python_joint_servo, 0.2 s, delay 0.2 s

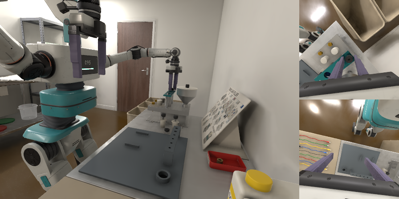R joints 144 55 -105 112 129 -107 58, 331 -252 347, 0 0 -100, 0 100 0, 128. L joints 117 46 -120 57 -69 92 151, 560 431 209, 0 0 -100, 60 80 0, 40. Torso joints 352. Base. Camera 637 -724 394, -20 95 -24, 97 22 6
right.servo_j([2.509, 0.965, -1.831, 1.948, 2.257, -1.859, 1.016])
right.gripper.move(0.128)
left.servo_j([2.037, 0.794, -2.087, 1.000, -1.212, 1.602, 2.630])
left.gripper.move(0.040)
torso.move(0.352)
base.move(0.000, 0.000, 0.000)

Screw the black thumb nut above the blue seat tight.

left.servo_j([2.035, 0.795, -2.083, 0.999, -1.214, 1.604, 2.598])
left.gripper.move(0.000)
